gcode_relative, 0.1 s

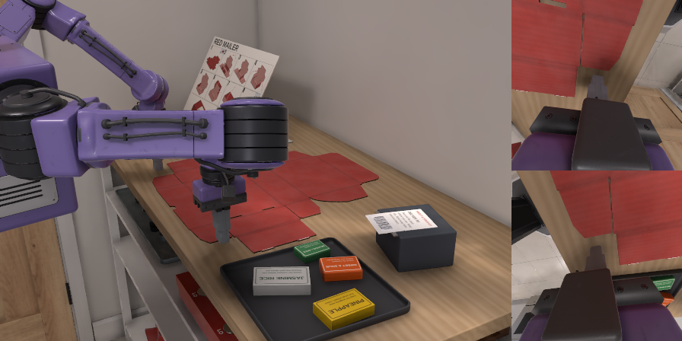R 409 -121 28, 0 0 -100, 99 -12 0, 0. L 460 311 28, 0 0 -100, -99 12 0, 0. Base. Camera -72 -1025 596, 49 78 -39, 84 -54 -3

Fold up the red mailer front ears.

T2 G91 G1 X0.0 Y0.0 Z0.0 A0.0 B0.0 C0.0 S0.3
